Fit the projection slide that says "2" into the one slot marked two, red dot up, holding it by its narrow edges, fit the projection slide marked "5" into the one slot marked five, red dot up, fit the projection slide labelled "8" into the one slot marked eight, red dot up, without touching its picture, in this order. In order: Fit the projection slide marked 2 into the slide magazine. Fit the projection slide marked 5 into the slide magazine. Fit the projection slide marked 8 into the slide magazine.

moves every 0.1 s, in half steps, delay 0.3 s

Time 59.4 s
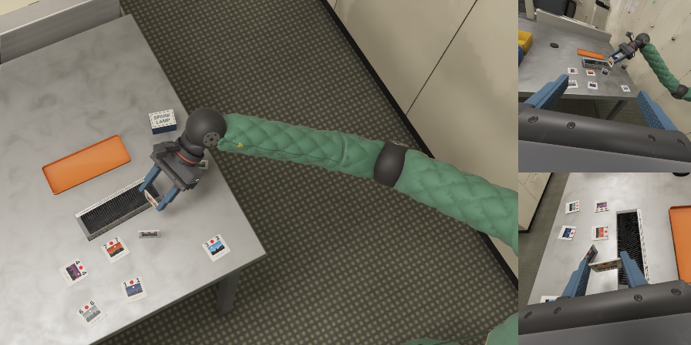C567 R466863383445566449432501574049e613875415 L474823271483525595597488521110e564869143

R428498480502510501500
R436500483502510501500
R447502487499510502500
R459508489499510502500
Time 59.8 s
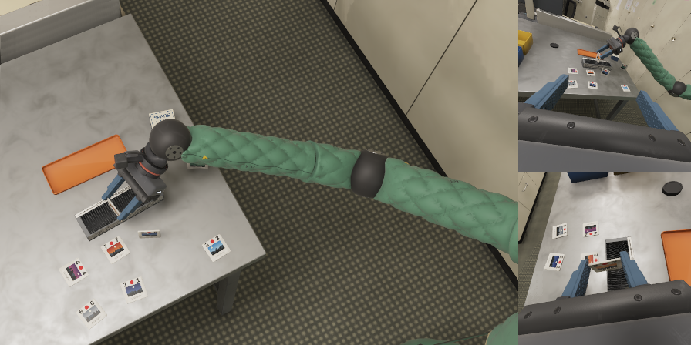C567 R446862377442566453437501578049e598868405 L474823271483525595597488521110e564869143

R470512493500510500500
R484512496
R496512500
hold
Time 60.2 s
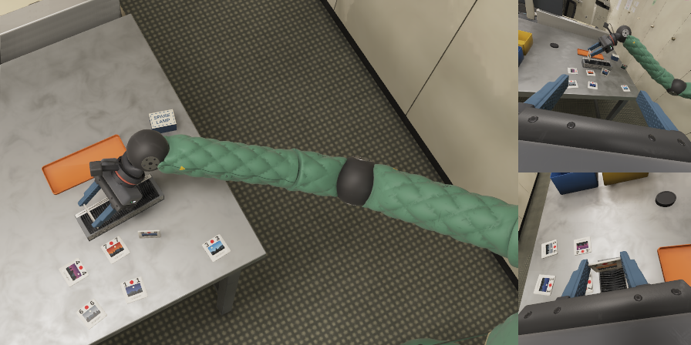C567 R434863373439566457442500582049e590864399 L474823271483525595597488521110e564869143

R504500501
hold
hold
hold
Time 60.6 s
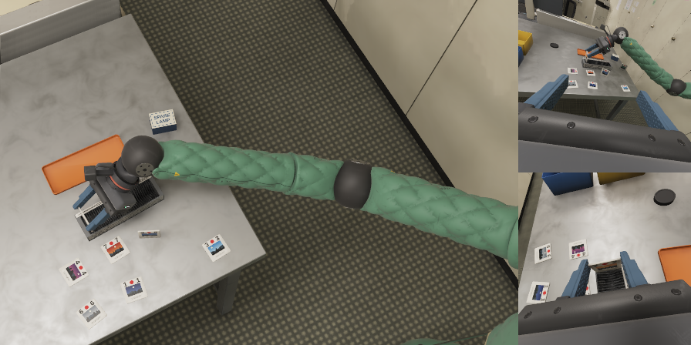C567 R432866373438566458445500583049e589863397 L474823271483525595597488521110e564869142

hold
hold
R506494502
hold
R506494502
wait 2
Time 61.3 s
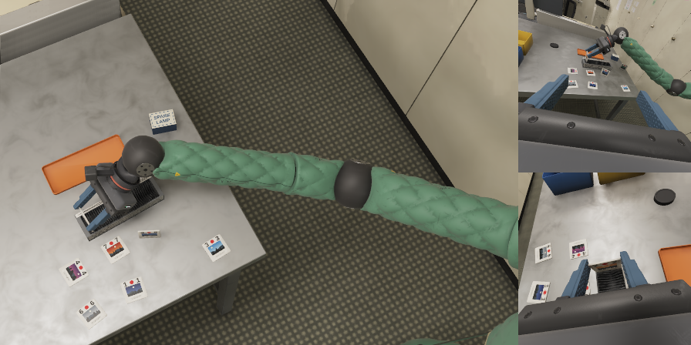C567 R432866373438566458445500583049e589864398 L474823271483525595597488521110e564869143

R502498501500502500500
R500500500
R500500500
R502500501
R504502501
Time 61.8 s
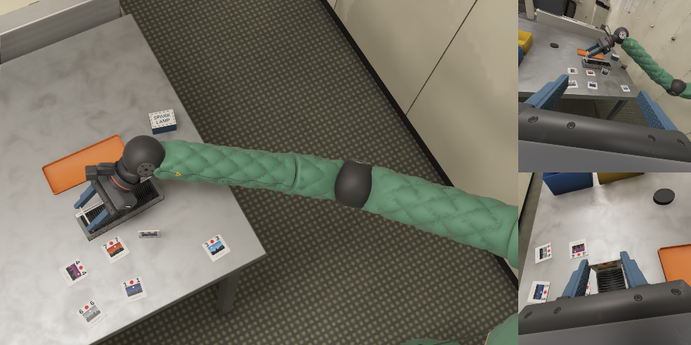C567 R432866373437566459445500584049e589864398 L474823271483525595597488521110e564869143

R504504501
R502506501
R502508501
hold
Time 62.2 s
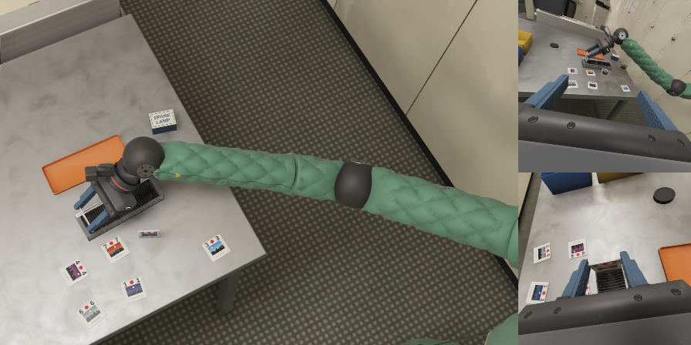C567 R432867373437566459445500584049e589864398 L474823271483525595597488521110e564869143

hold
hold
R504506501
R504518501
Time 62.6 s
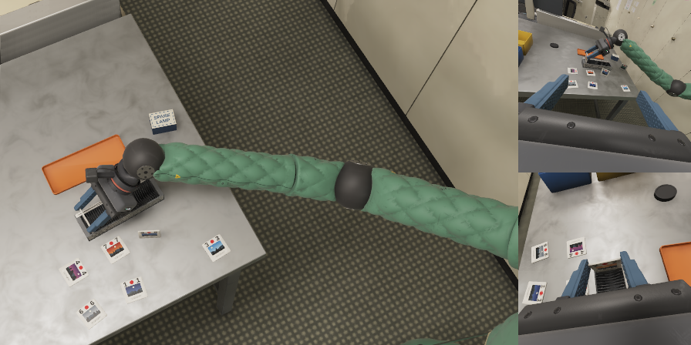C567 R432869373437566459445500584049e589865397 L474823271483525595597488521110e564869143

R504524501
R502518501e492504480
R502510501
R502506501
hold
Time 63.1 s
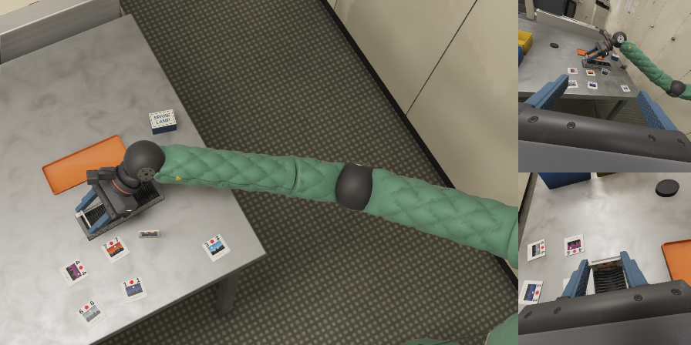C567 R432872373437566459445500584049e590866397 L474823271483525595597488521110e564869143

R502500501499500502513
hold
hold
hold
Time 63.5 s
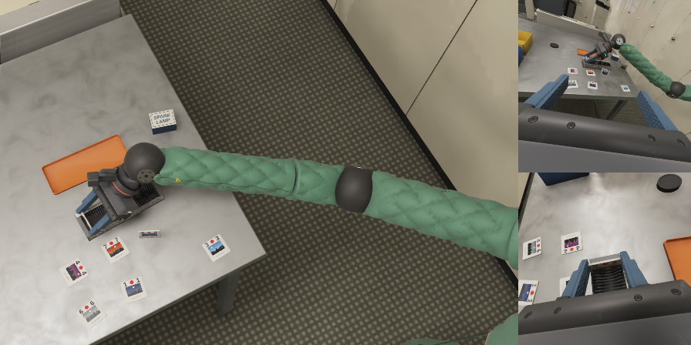C567 R432875373437566459445500584049e590867396 L474823271483525595597488521110e564869143

hold
hold
R504476501500504500500
R505458504500510500500
R508458507502522501500
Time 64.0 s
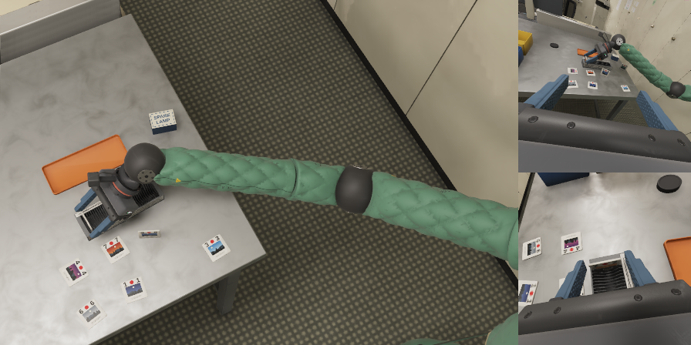C567 R432875373437566459445500584062e591867396 L474823271483525595597488521110e564869143

R512474513500532500500
R517482517500538500500e512520496
R522486521500538500500e513522494
R528488521500538500500e515524493
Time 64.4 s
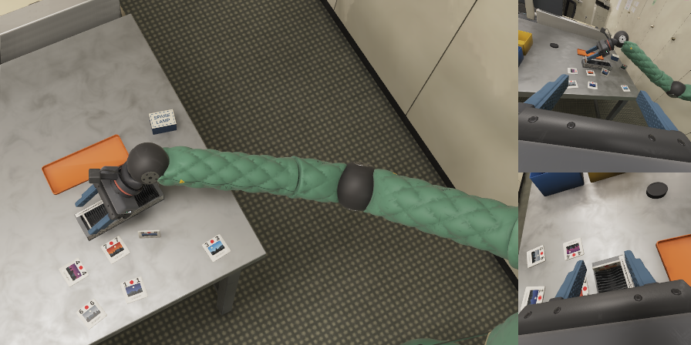C567 R433869374433566467455499589062e591867397 L474823271483525595597488521110e564869143

R532488524500538500504
R534490523500538500500
R537490526501540503500
R541494528502538501500e517508517
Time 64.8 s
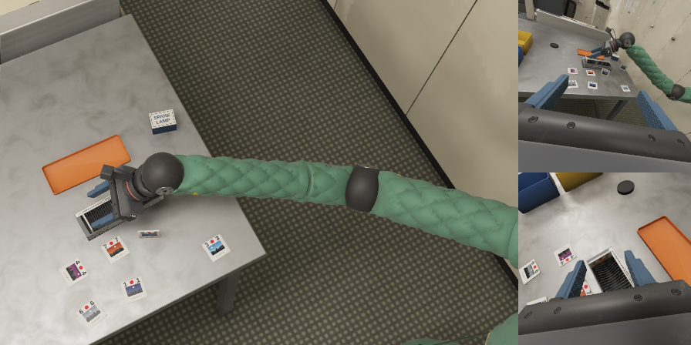C567 R437867378427566484478500598062e596872398 L474823271483525595597488521110e564869143

R545494529500540500500e519486541
R548494532500540500500e518472556
R550494531500538500500e517468553
R554494533500538500500e515464552
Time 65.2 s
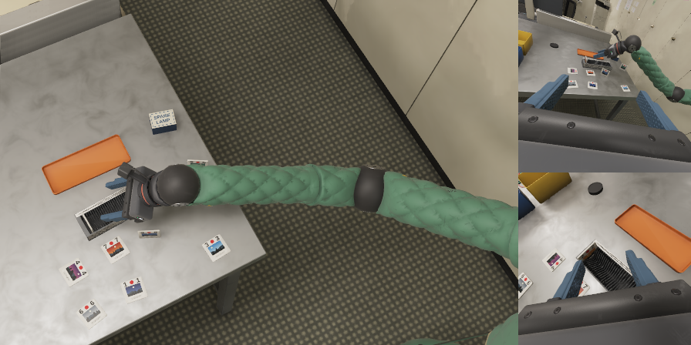C567 R445865383425566508509499600066e601877400 L474823271483525595597488521110e564869143

R554496533500538500500e512464547
R558498534500538500500e510454553
R562498535500538500500e509442557
R560496535500538500500e507438551
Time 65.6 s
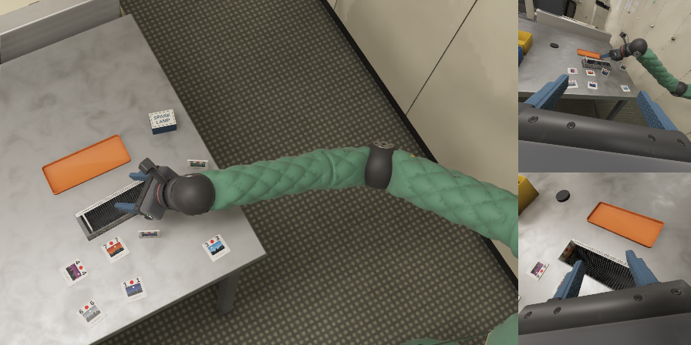C567 R454865389429565526534499594066e607871413 L474823271483525595597488521110e564869143

R558496534498538499500e501444539
R557498531498540499500e496452528
R555498531501540498500e493460519
R552500528501538498500e488470509
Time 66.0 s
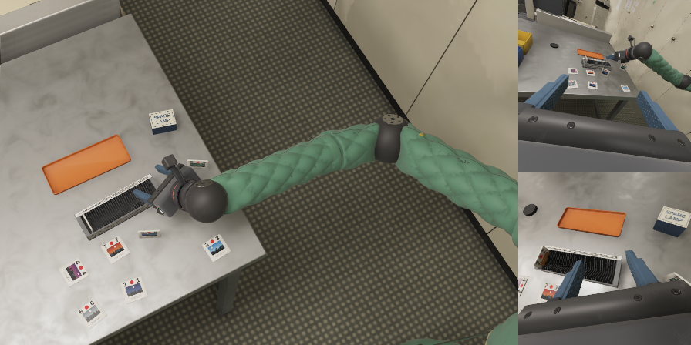C567 R467865397440565547561500579066e611860426 L474823271483525595597488521110e564869143

R550498527499538497500e486468508
R549500522498540499500e482458508
R546498521500540500500e479448510
R544500520500540500500e476446506
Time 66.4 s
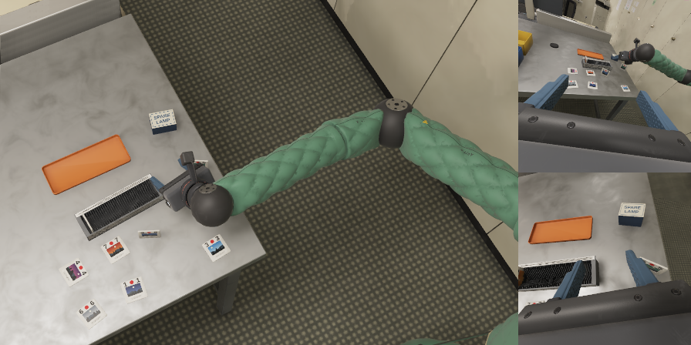C567 R478865403455565561580500559066e611851432 L474823271483525595597488521110e564869143

R542500520498540499500e475448504
R536500518499538497500e473450499
R533502514501538498500e469452493
R528504510500540500500e464454487
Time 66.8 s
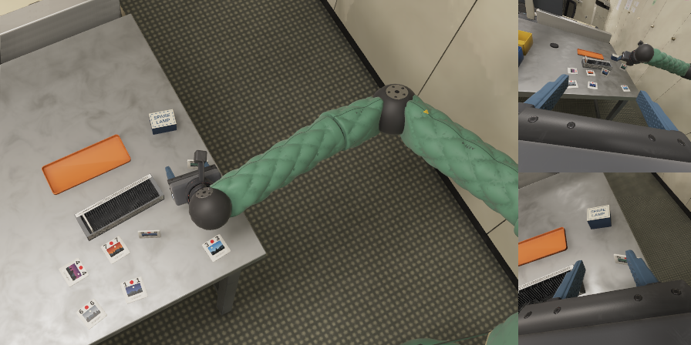C567 R487866407474565572594500534066e609841435 L474823271483525595597488521110e564869143

R523504508500538500500e463450484
R513500505498524499500e473462488
R508498503e483486489
Re492502493
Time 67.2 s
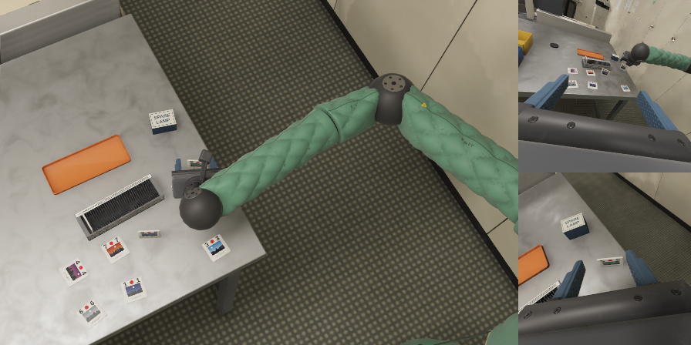C567 R493867410495565576600500507066e605830436 L474823271483525595597488521110e564869143

R504498501500500500500
R502498501
hold
R502506507e492500493
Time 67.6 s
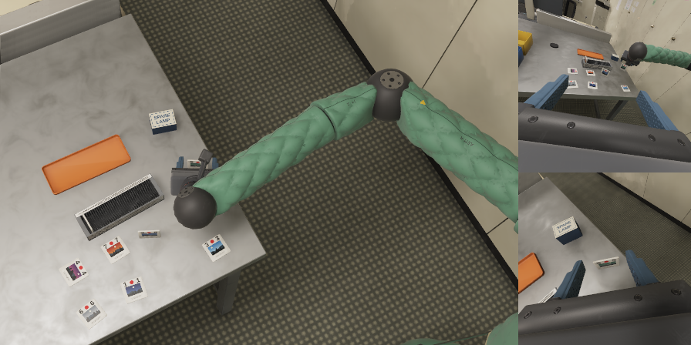C567 R494867410500565576600500500066e602825435 L474823271483525595597488521110e564869143

R501514513e493494495
R502520518e496492499
R503522516e491494495
R502520511e493494495
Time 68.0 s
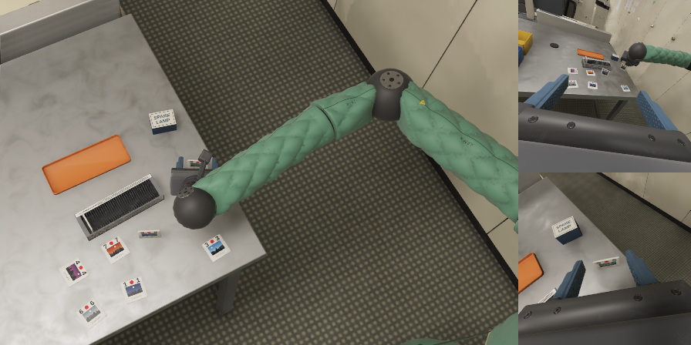C567 R494869411500565576600500500066e602824435 L474823271483525595597488521110e564869142

R502518507e488494491
R503514503e486492491
R504508501e486492491
R504502501e488494491
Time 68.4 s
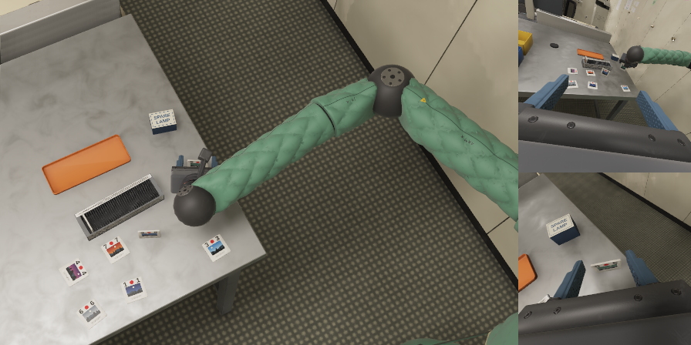C567 R494873414500565576600500500066e603822436 L474823271483525595597488521110e564869143

hold
R502498501
R502498501497500501479
hold
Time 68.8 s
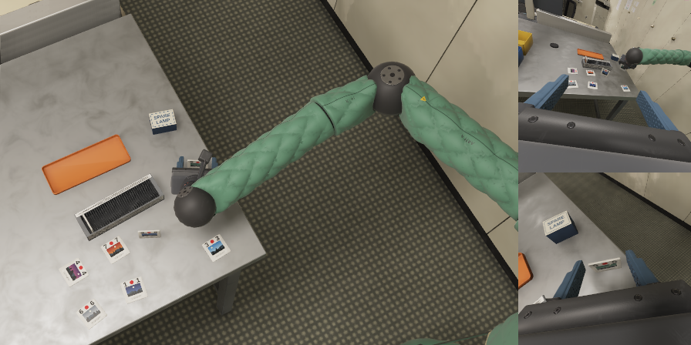C567 R494875414500565576600500500066e602819437 L474823271483525595597488521110e564869143

hold
hold
hold
hold
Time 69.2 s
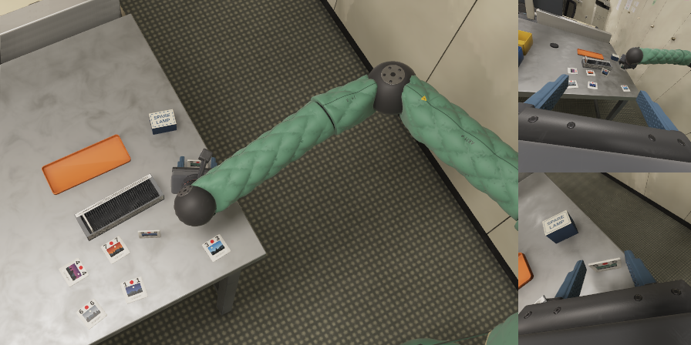C567 R494875414500566576600500500052e602819437 L474823271483525595597488521110e564869143

R502498501500500500495
hold
R502498501
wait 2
R500480500500494500500e491478497
R496464499500486500500e489452500
R489458496500476500500e492436504
R482466491500466500500e496438505
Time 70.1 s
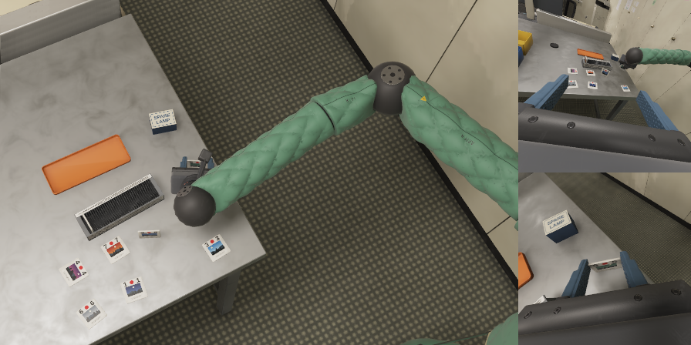C567 R494875414500565576600500500049e602819437 L474823271483525595597488521110e564869143

R477474487499462502500e504458508
R473478486497462501500e504476506
R469482486498462499500
R466482483500462500500
